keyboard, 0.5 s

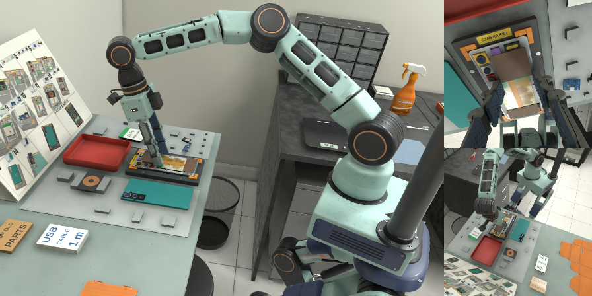R -104 579 835, 34 94 -4, 12 0 99, 47. Base. Camera 1444, 6 55 83, 99 -11 0

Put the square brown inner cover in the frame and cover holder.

> r7 s1 x11
